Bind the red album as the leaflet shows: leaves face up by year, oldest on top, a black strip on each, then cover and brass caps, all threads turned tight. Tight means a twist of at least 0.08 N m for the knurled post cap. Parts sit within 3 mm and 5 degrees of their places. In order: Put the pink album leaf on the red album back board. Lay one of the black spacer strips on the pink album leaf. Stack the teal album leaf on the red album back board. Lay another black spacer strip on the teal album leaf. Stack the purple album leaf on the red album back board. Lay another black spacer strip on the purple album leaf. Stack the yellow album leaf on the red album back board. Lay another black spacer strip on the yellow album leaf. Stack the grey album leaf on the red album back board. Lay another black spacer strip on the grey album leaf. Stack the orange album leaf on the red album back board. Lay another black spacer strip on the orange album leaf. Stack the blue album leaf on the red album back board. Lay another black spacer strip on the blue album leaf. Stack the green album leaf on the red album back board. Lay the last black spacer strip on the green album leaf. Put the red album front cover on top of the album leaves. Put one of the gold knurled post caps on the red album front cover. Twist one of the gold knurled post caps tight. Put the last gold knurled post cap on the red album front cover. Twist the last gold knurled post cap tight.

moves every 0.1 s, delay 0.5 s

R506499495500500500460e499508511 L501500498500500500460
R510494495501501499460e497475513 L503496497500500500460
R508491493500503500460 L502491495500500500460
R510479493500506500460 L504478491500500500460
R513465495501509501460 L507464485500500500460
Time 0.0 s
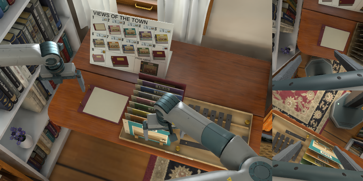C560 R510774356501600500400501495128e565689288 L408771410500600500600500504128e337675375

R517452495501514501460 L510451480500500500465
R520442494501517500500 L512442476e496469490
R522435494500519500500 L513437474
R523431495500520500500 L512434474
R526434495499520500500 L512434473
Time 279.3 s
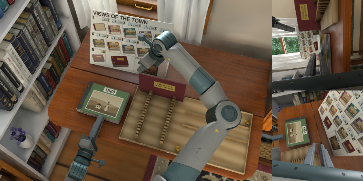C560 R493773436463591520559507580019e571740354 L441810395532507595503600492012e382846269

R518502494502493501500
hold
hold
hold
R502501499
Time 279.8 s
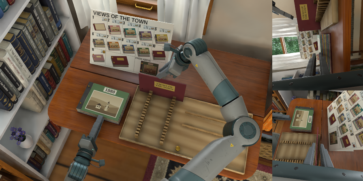C560 R512774429454587517535500594019e580742342 L441809395532507595503600492012e382846269

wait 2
R501505500
R501511500
R501520500e496500504
R501527500e498501503 Le490500499
R501531500
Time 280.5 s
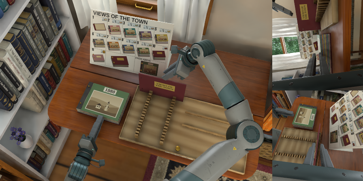C560 R515774428453587516531499595019e581742341 L441810395532507595503600492012e382846269

R501531500
R501525500
R501518499
hold
hold
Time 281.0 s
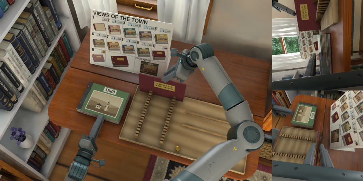C560 R515780428453587516531499595019e582742340 L441809395532507595503600492012e382846269

hold
R502501500500500500481
hold
hold
hold
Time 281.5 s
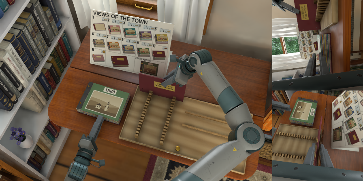C560 R515788428453587516531499595019e583744339 L441810395532507595503600492012e382846269

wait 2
R501498500
R501494500
R501483500
R501472499
R501458500
R501447500
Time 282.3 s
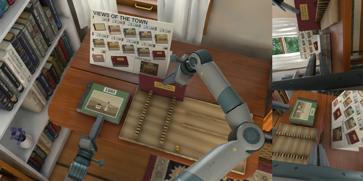C560 R515788428453587516531500595004e583744339 L441810395532507595503600492012e382846269

R501437500
R501433499e482477521
R502432499499500501500
R501435498
R502444496496501503500
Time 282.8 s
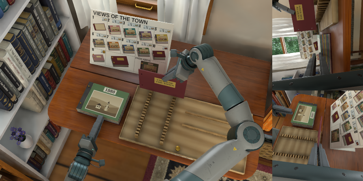C560 R515777428453587516531499595004e582743340 L441809395532507595503600492012e382846269

R502456494493502505500 L501500499500500500512
R502472491489504508500 L501498498
R502486488486505510500 L501494497
R503496486483506512500 L501484496501500500500
R503502485481507513500 L501473496
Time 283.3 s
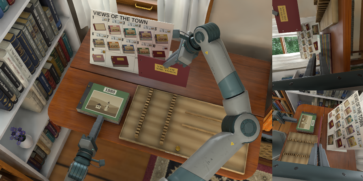C560 R515749427452587515531501595004e577735347 L441809395532507595503600492012e382846269

R503505484480507513500 L500459496502500499500
R503507484480507513500 L500447496502500499500
R503507484480506513500 L501438497503500498500
R504507485480506514500 L504434497503501498500
R504507485480507514500 L511438495503503498500
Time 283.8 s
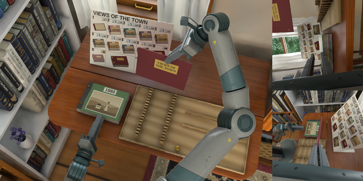C560 R515740423442581503536523590004e573731350 L440806394532506595503600492024e382846269

R504509486480507513500 L519444490503505499500e487480544
R504511486480507513500 L531455483503508500500e486482538
R504514486480507513500 L541466476502510501500e492485529
R505515486480507514500 L553477470502513501500
R505516486480507514500 L561484465502515501500e497489518
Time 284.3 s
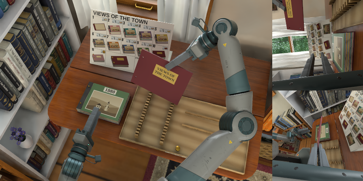C560 R516742416426566488536554576004e575736348 L440782393532502595505600496024e384842281

R505516487480507514500 L566490463501516502500e492488520
R505517487480506513500 L567491462501517502500e493486522
R505517488480506513500 L567492461501517502500e491481527
R505517488480506513500 L566492461501517502500e496481526
R506517489480507513500 L564492465501517502500e494477531
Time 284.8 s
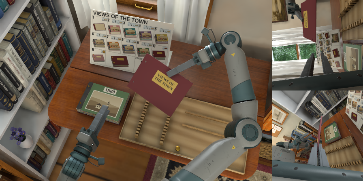C560 R516747410413545480530580552004e580741343 L455766384545499589505600498024e386835296

R506516489481507513500 L560494471501516502500e494475531
R506515490483506512500 L551496478501514501500e494478527
R505513492486505510500 L541497485500512501500e495483520
R504510494490503507500 L528499492500508501500
R503506496493502505500 L518499498500505501500
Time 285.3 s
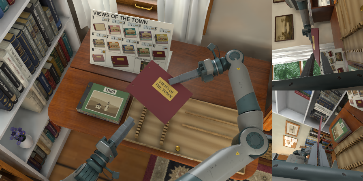C560 R518754405404521479515596524004e585746335 L482761367564499577502600500024e389828305

hold
L505501500500502500500
L502502500
hold
hold
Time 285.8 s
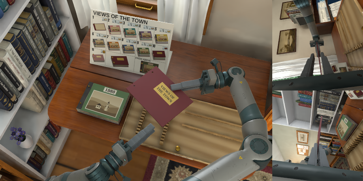C560 R519759402401502485501600503004e589748328 L500759359576500565500600500024e392820314

hold
hold
hold
R501502501
hold
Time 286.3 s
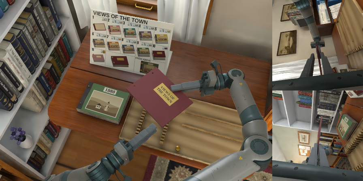C560 R519759401401500485500600500004e590748327 L502759359578500563500600500024e392819316

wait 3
L504501501e488497504
L507501504e487492509
L512501508e487487514
L516501512e491487513
L519501514e496488511
L519501515e495486513
L516501512e491486514
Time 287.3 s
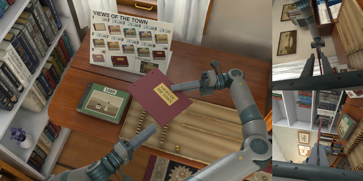C560 R519759401401500485500600500004e589748328 L502759360578500563500600500024e392819316

L511501508e488487513
L507501504e488492508
R502501499 Le488496504
hold
hold
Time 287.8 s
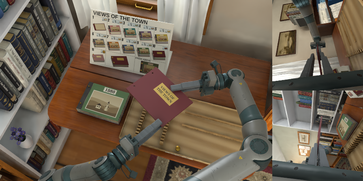C560 R519759401401500485500600500004e589748328 L508759365578500563500600500024e393812322

hold
L501501500500500500476
hold
hold
hold
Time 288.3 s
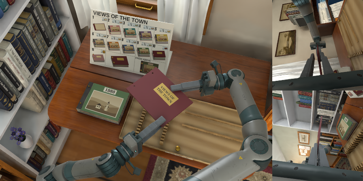C560 R519759401401500485500600500004e589748327 L510759367578500563500600500024e393809324

hold
hold
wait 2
R502502500500500500531
hold
hold
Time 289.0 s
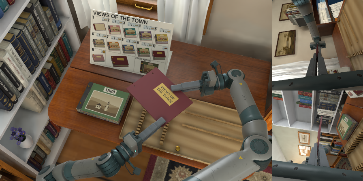C560 R519759401401500485500600500004e590748327 L510759367578500563500600500005e393809324

hold
R503501500
R507501501
R513501501 L500501500501499500500
R519502501500500499500 L497502502501498500500
R523505499501500496500 L491503506501496500500
R524507494501500492500 L484504511500494500500
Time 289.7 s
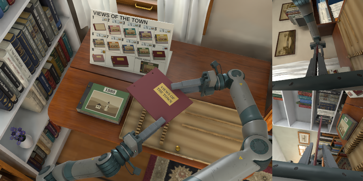C560 R519759401401500486500600500035e590748327 L510759367578500563500600499005e393809324

R520510488501501488500 L475505516500491499500
R513513481501501484500 L466507521500488499500
R506516475502502480500 L458509526500485498500
R501518471502502477500 L451510530499483498500
R498519468503502476500 L447511531499481498500
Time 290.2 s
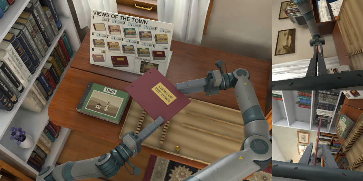C560 R525760401401503486503600500035e590748327 L508760368576500565500600500005e392810323

R497519467503502475500e514486462 L444512532499480498500
R498519467502502475500 L446514531500481498500
R498519467502502475500 L450518529500482499500
R499518467502502475500 L457524525500485499500
R499518467502502475500 L466531520499487499500
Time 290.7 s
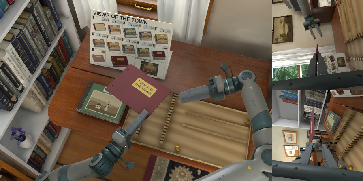C560 R528765392405529488529596501035e594742317 L492762379562500579503600498005e388815319

R499517467502502476500 L475539515500491499500
R499517467502502476500 L484547509500494500500
R500518468502502476500 L491552505500496500500
R501519469502502476500 L496554501
R502524472502502476500 L500551500
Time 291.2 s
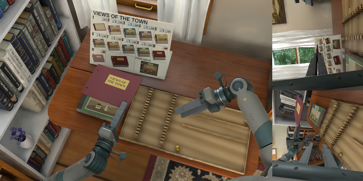C560 R526774377424564492564576502035e599735299 L469771392538500592506600498005e383824311

R503530477502501476500 L501547499
R504538483502501477500e498504518 L502538499
R505546489502501478500 L501530500
R506552494502502479500 L501521500
R506555497502502480500 L501513500
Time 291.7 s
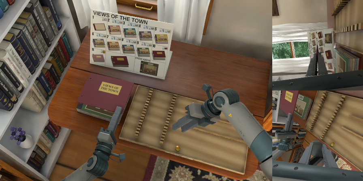C560 R525781363451587496587549501035e600730290 L464792395532500595507600498005e379833298

R506552499502502482500
R505546500501501485500
R505536500501501488500
R504525500501500492500
R503516499501500495500 L502501499
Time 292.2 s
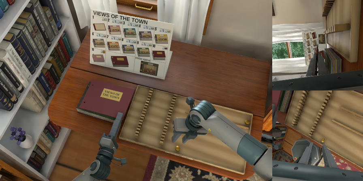C560 R526798359479598499598521500035e599730294 L464803395532500595507600498005e378837292

hold
hold
hold
hold
R501504500
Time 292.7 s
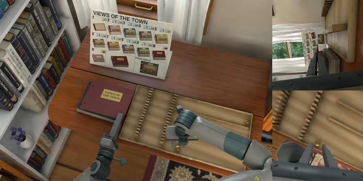C560 R528814359499600500600501498035e597735306 L464804395532500595507600497005e378837291

R501507500
R501512499
R501516499
R501518499
R501518499
R501514499
R501510499
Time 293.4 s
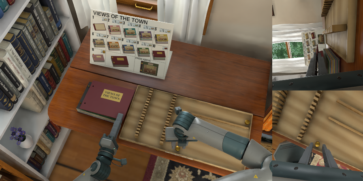C560 R528815359500600501600500498035e597735307 L465804395532500595507600497005e379838291

hold
R501504500
hold
R501502499499500500465
R501502499
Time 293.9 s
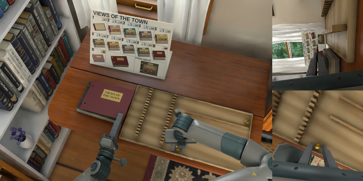C560 R528822359500600501600500498035e597736309 L465804395532500595507600497005e379838291

hold
hold
hold
hold
hold
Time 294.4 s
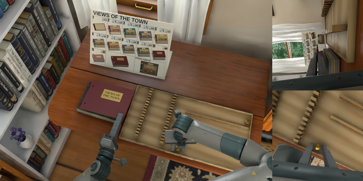C560 R528823359500600500600500498021e597737309 L465804395532500595507600497005e379838291

hold
hold
R501502499
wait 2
R501499499
R500496500500499500500
R498491502500497500500
R494487505500494500500
R489483509500489500500
R484480512500484501500
R480478516500479500500
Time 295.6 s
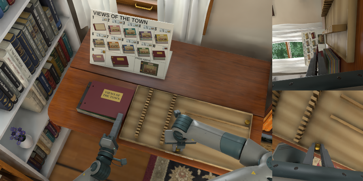C560 R527822359500600500600500498021e597737309 L465804395532500595507600497005e379838291

R477479517500477500500
R475479519500476500500
R474479519500475500500
R474479519500475500500
R474480519500475500500e470519551
